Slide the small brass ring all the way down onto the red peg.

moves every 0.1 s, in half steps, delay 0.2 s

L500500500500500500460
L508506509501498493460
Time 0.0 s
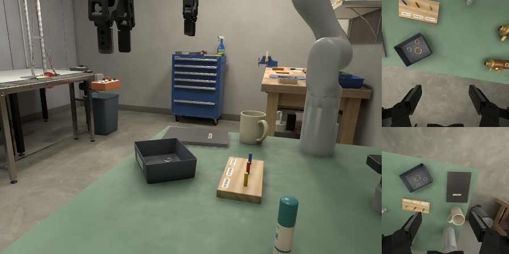C516 R500494456500600500510500599085e568412496 L469504374500600500490500400086e524421318

R500500500 L520514526501492482460
L532532545502488473460
L547546563502488469467
L552560571503488466500
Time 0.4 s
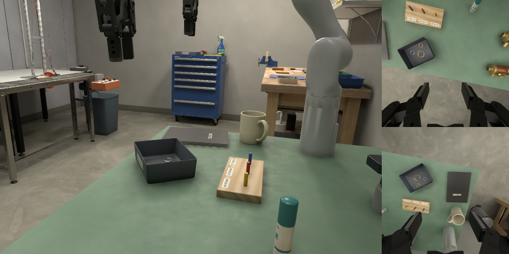C516 R500493456500600500510500599085e568412496 L474509381515599502497502400046e519426322

L553568573503488466500
L550576570503486466500
L547582565503486466500
L539588555504486468500
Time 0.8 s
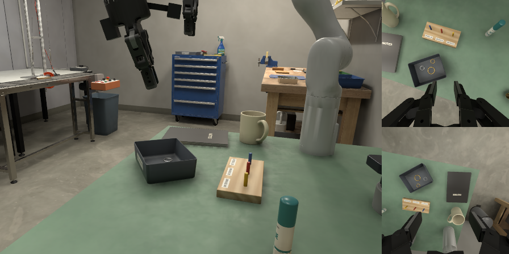C516 R500493456500600500510500599085e568412496 L484522395536593505506503400030e508442333

L537592550504486468500
L531594541505486465500
L526594535505486465500
L517578523504486470500
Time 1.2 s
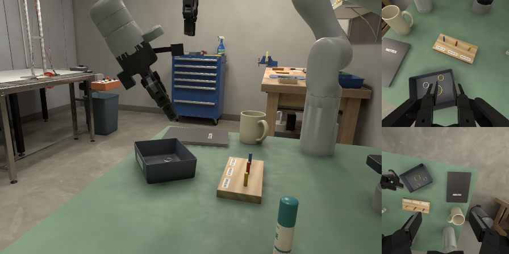C516 R500493456500600500510500599085e568412496 L493544407560579513518502402030e499463340

L510554518504488474500
L504530509503492481500
hold
hold
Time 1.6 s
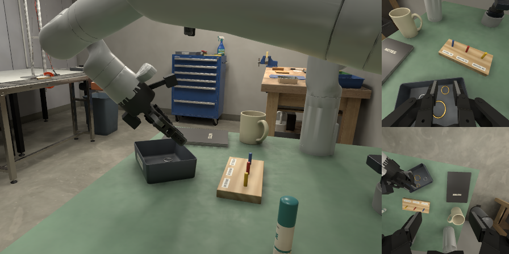C516 R500494456500600500510500599085e568412496 L495554410571568518525500403030e493483342

hold
hold
L500516500
L503532501
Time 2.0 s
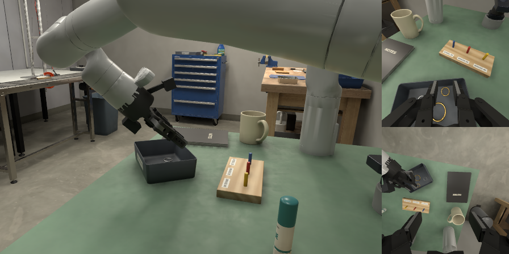C516 R500494456500600500510500599085e568412496 L495555410571568519526500403030e493483341

L506550499
L507554501
L506548499
L503534501
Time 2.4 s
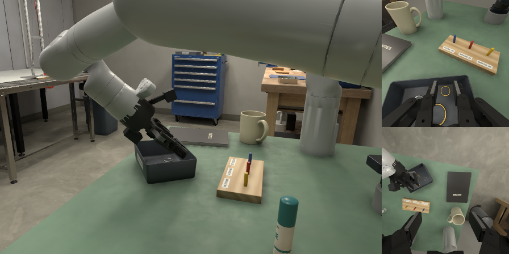C516 R500494456500600500510500599085e568412496 L496564410571567519525500403030e492488342

L500520500
L503516501
hold
L500504500
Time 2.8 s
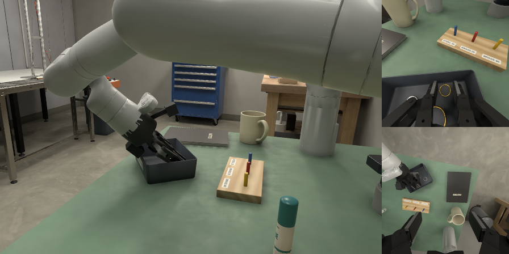C516 R500494456500600500510500599085e568412496 L497570411571568519525500403030e492491342

hold
hold
L500502500500500500490
L500502500500500500490
hold
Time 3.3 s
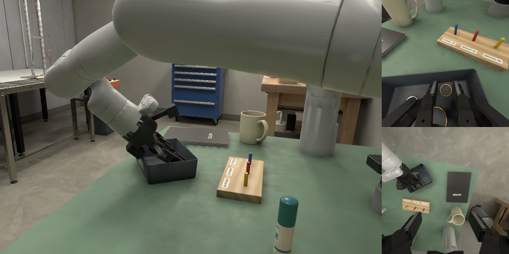C516 R500494456500600500510500599085e568412496 L497570411571567519525500403029e492491342

hold
L499494498
L497478499
L496454500500500500509
L496436502
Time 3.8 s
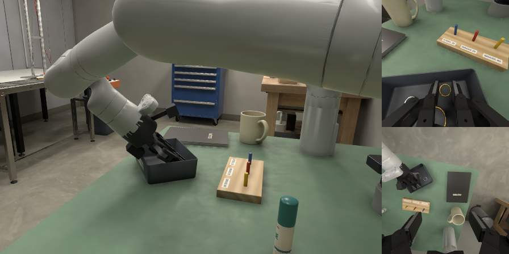C516 R500494456500600500510500599085e568412496 L497568410572567519525500403024e492490342

L498440501
L500456500
L502474499
hold
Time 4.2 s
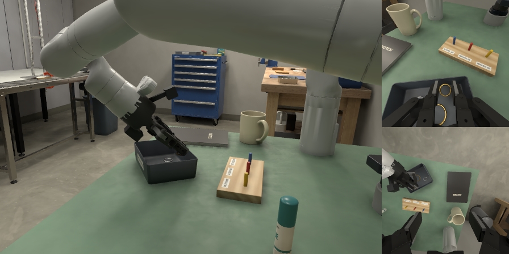C516 R500494456500600500510500599085e568412496 L496556410571568519525500403025e493483341

hold
hold
hold
L517498493500504500500
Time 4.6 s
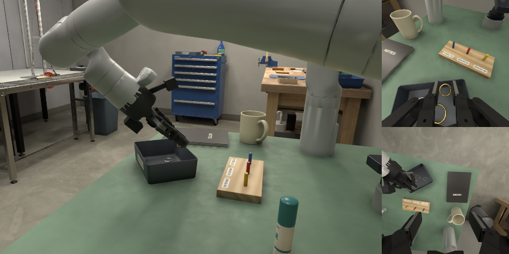C516 R500494456500600500510500599085e568412496 L497555410572567518525500403025e493482341

L538496488501508502500
L556492484501510502500
L567490478500510500500
L580490474500510500500
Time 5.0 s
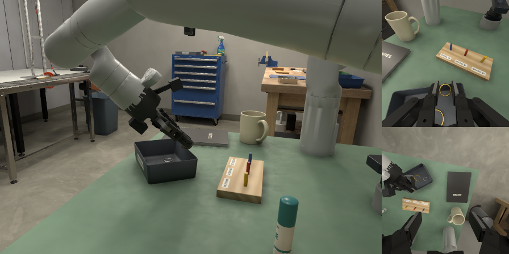C516 R500494456500600500510500599085e568412496 L502554409572568516521500402024e494474339

L588488473500510500500e525428487
L567490480500508500500
L527496491
hold
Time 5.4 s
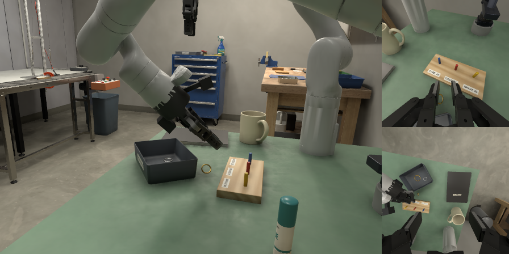C516 R500494456500600500510500599085e568412496 L521552403573568510513500401023e498460336

hold
hold
L500500500
hold
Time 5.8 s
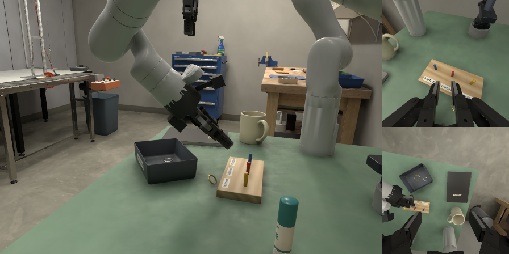C516 R500494456500600500510500599085e568412496 L522552403573568510513500401023e498460336

hold
hold
L496502495501504513508
L492506492501510523500
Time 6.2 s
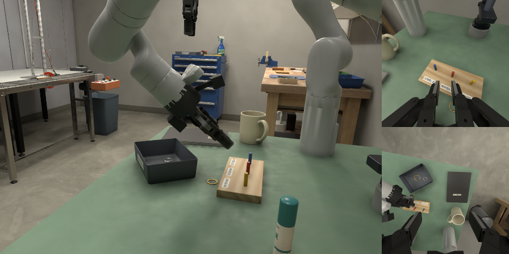C516 R500494456500600500510500599085e568412496 L522552403573568510513500401023e498460336

L490508491502512530500
L487514484501514532500
L483514481502514534500
L483518481502514534500
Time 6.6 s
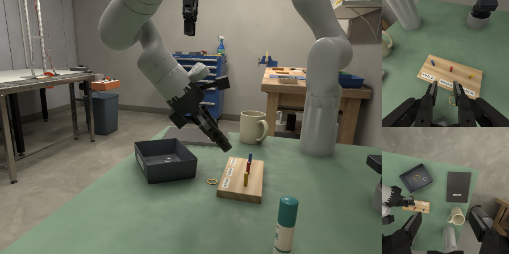C516 R500494456500600500510500599085e568412496 L520554401561579506506503400031e505450336

L483526481502514534500
L487532486502514534500
L493536494501514532500
L495536498502514534500
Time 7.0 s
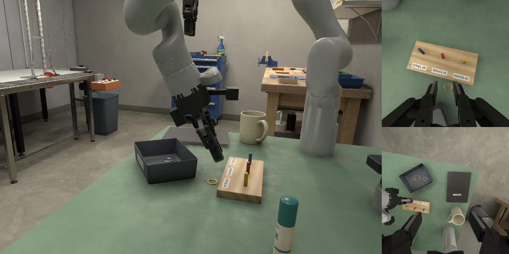C516 R500494456500600500510500599085e568412496 L516559397539592501494504400031e513440337

L498530501502516534500
L498526501502514534500
L496520500502512530500
L498516501502510525500
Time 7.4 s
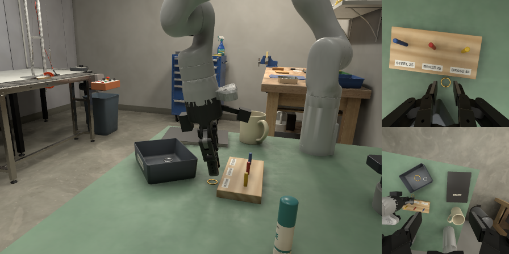C516 R500494456500600500510500599085e568412496 L515567396512599499480502402031e523434342

L498510501503506516500
L504510500
L499508498
L502508499
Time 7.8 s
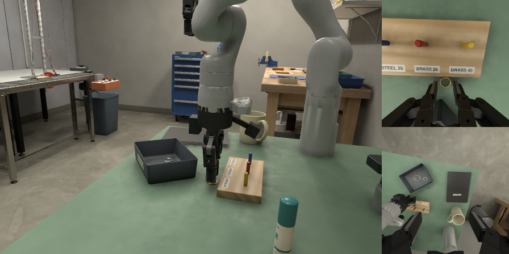C516 R500494456500600500510500599085e568412496 L515570396500600500475500403031e530432345

L500508500
L500508500
hold
hold
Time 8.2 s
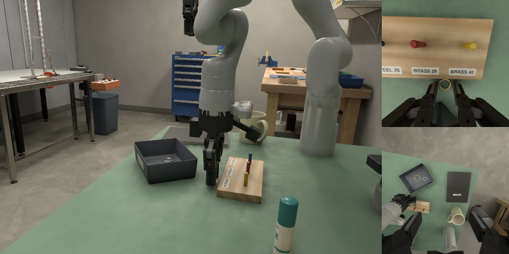C516 R500494456500600500510500599085e568412496 L515572396500600500475500403031e529433346

hold
L496500485
L493500468
L489500459e498488481
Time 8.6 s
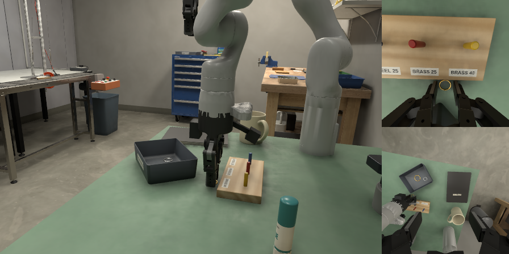C516 R500494456500600500510500599085e568412496 L515572395500600500475500403031e529432346

L490500461
L487500460
L491500458
L490500463
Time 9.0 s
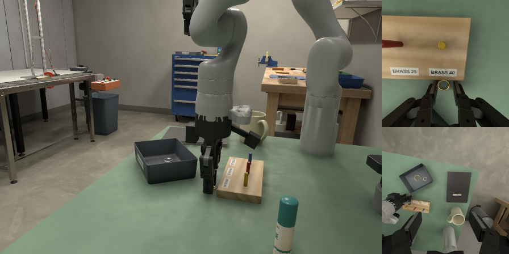C516 R500494456500600500510500599085e568412496 L512572385500600500475500403031e528429341

L491500469
L496500480
hold
hold
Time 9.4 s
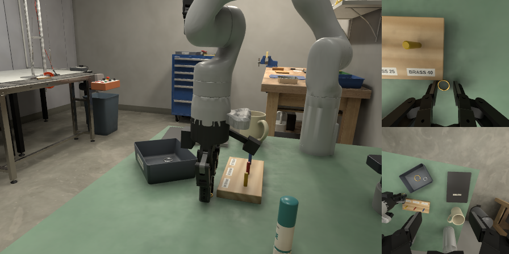C516 R500494456500600500510500599085e568412496 L511572380500600501475501403031e527428337

hold
L498498501497496488500
L500496500497490477500
L497496499498486470500
L501494502498486466500
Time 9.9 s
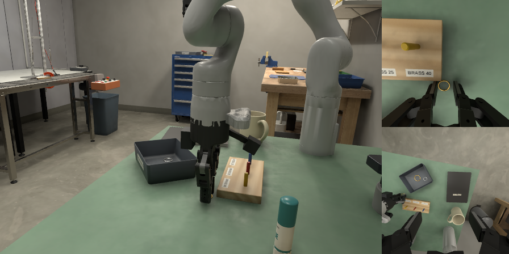C516 R500494456500600500510500599085e568412496 L510571379508600499479501402031e522430334

L497492499498486466500
L499492503498486466500
L496492502498484466500
L496492502498484464500
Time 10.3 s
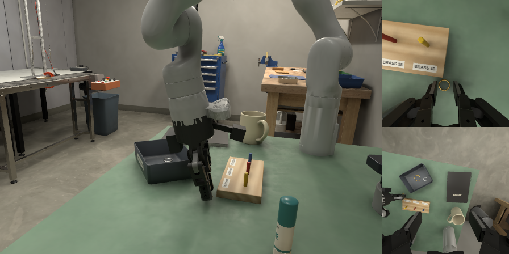C516 R500493456500600500510500599085e568412496 L511569380532595500490504401031e508439328

L496492502499486463500
L500494500500486465500
L498494501498484466500e458560490
L500494500498484466500
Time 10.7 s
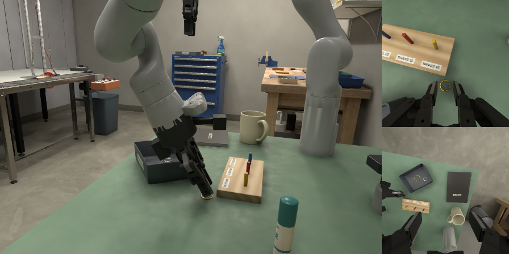C516 R500493456500600500510500599085e568412496 L510568380553585504501504400031e497451324

L500496500497488468500
L498498501497490473500
L501500502499494483500
hold
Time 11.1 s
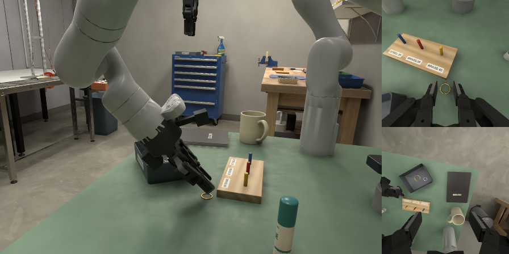C516 R500493456500600500510500599085e568412496 L510566380571570509512501401031e490464322

hold
hold
L502512499
L502524499
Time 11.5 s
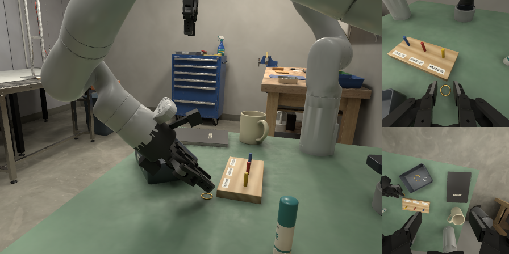C516 R500494456500600500510500599085e568412496 L510566380574567510514500401031e489466322

L504526498
L501516502
L501508502
hold
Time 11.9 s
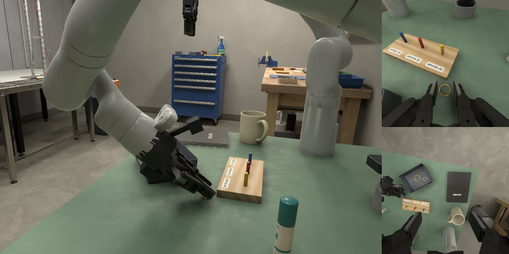C516 R500494456500600500510500599085e568412496 L510570380574567510514500401031e488469322

hold
L500502500500500500492
hold
hold
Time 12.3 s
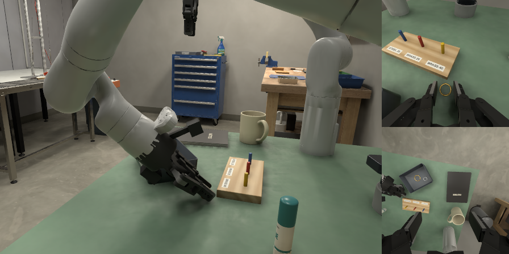C516 R500494456500600500510500599085e568412496 L510571380574567510513500401031e488469323

L502504499501498502497
L500494500
L500478500500500500500
L498454501500500500496
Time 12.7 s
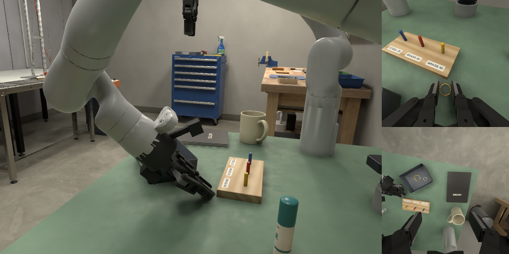C516 R500494456500600500510500599085e568412496 L510570380574567511514500401024e488468322

L497438499500500500509
L499442498
L500456500
L500474500
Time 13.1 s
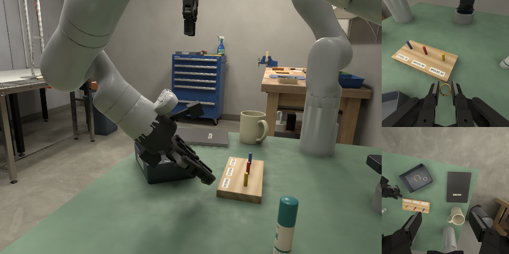C516 R500494456500600500510500599085e568412496 L510558380573567511514500401024e491461320

L500490500
hold
L500500500
hold
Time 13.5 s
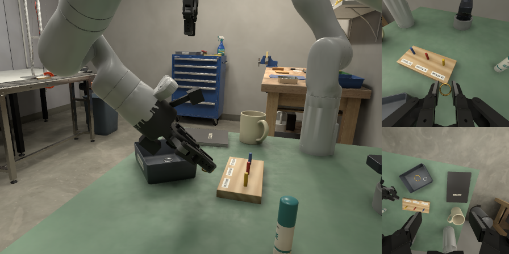C516 R500494456500600500510500599085e568412496 L510556380574567511514500401023e491459320

hold
hold
hold
hold
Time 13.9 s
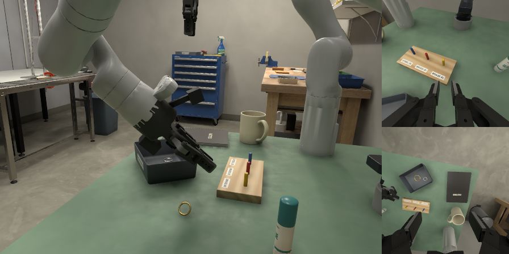C516 R500494456500600500510500599085e568412496 L510556380574567511514500401023e491459320

hold
hold
hold
L487506484500502500508
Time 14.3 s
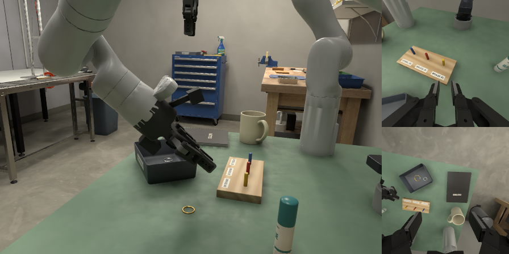C516 R500494456500600500510500599085e568412496 L510556380574567511514500401023e491459320

L472514466499506498500
L458528448499506498500
L459538446501506497500
L468542457499506498500
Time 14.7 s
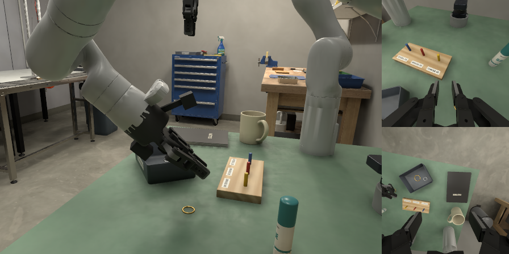C516 R500494456500600500510500599085e568412496 L505559374574566508511500401031e489463318

L491536478499506498500
L499520494500504500500
hold
hold
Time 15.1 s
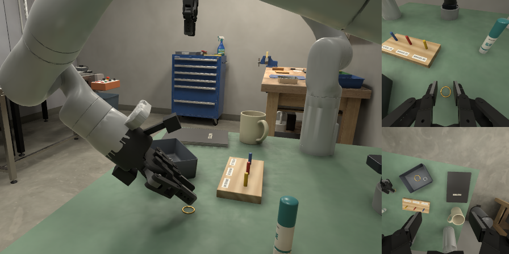C516 R500494456500600500510500599085e568412496 L500566367575565506507500400031e486470316

hold
hold
L503512501
L504522500
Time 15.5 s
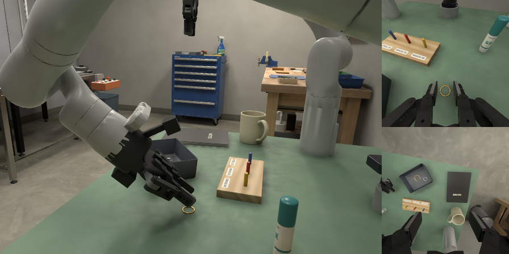C516 R500494456500600500510500599085e568412496 L500566367575566505507500400031e486470316

L504524498
L500518500e499508509
hold
L503504501
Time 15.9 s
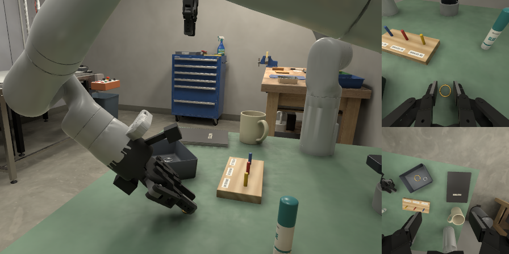C516 R500494456500600500510500599085e568412496 L501571367575566505507500400031e485472317

hold
hold
L503502501500500500490
L503502501500500500490
hold
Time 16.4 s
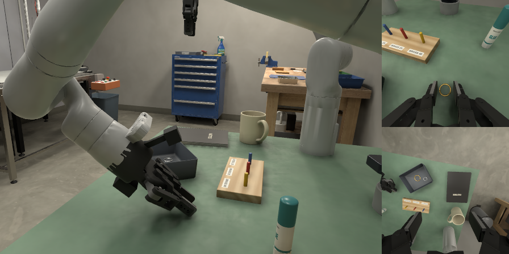C516 R500494456500600500510500599085e568412496 L501571367575566505507500400030e485472317

hold
L503494501
L503480501
L501468502
L501468502
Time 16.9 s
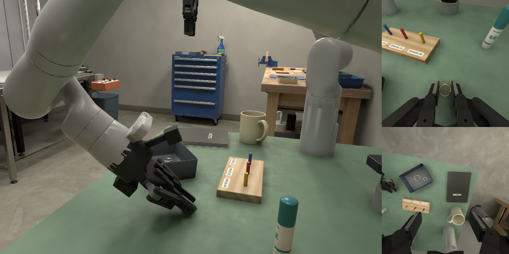C516 R500494456500600500510500599085e568412496 L502569367575566505507500400024e486471317

L503478503
L503490501
hold
hold
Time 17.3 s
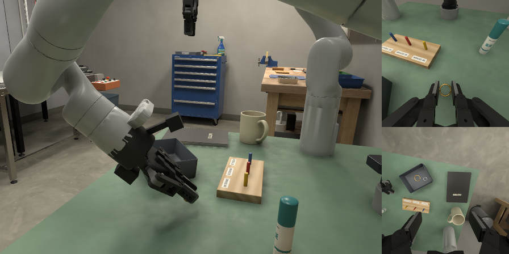C516 R500494456500600500510500599085e568412496 L502564368575566505507500400024e487467317

hold
L511486510
L526470524
L542456541
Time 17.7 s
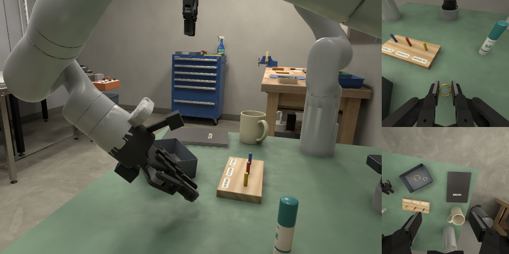C516 R500494456500600500510500599085e568412496 L503563368575565505507500400024e487467317

L557456552
L567462565
L573472569
L576484570
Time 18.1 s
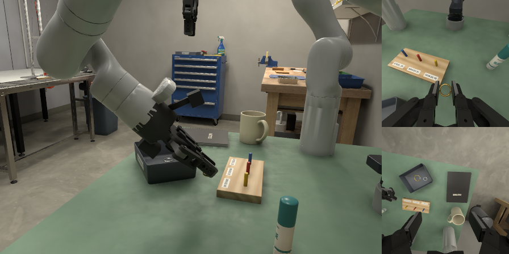C516 R500494456500600500510500599085e568412496 L516554382575566505507500400024e493458322

L576490570
L565502559
L548508547
L530524529
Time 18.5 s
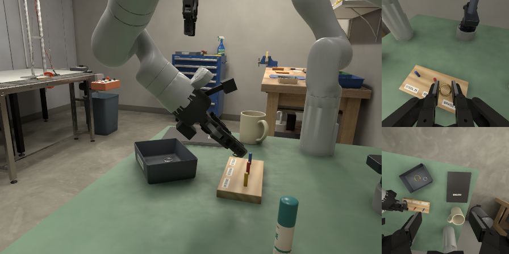C516 R500494456500600500510500599085e568412496 L531552395575566505507500400024e498456332

L515540515e500522520
L504550505e494528516
L501548502
L499540498
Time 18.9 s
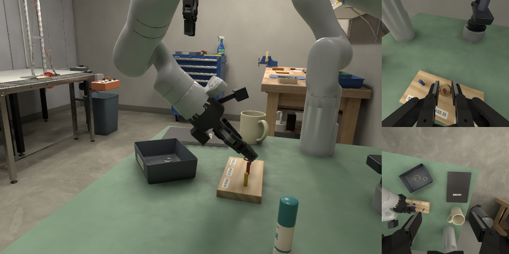C516 R500494456500600500510500599085e568412496 L535561399575566505507500400024e498460337

L498528501
L498514501
hold
L500500500
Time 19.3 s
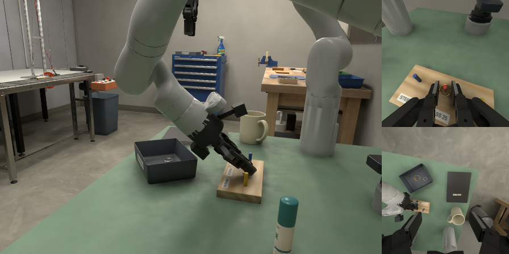C516 R500494456500600500510500599085e568412496 L535566399575565505507500400024e497465338

hold
L500500500500500500508
hold
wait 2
L500498500
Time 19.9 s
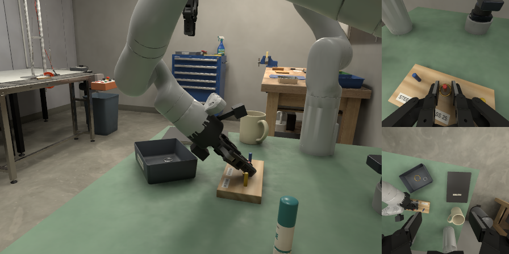C516 R500494456500600500510500599085e568412496 L535566399575566505507500400028e497465338

L500484500
L500464500
L498442501
L499428498500500500540
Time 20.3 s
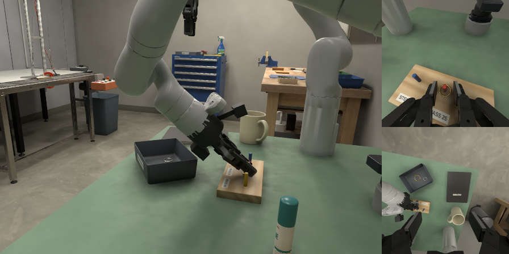C516 R500494456500600500510500599085e568412496 L535564399575566505507500400032e498462337

L500422500500500500540
L502426499500500500540
L500444500500500500534
L498464501
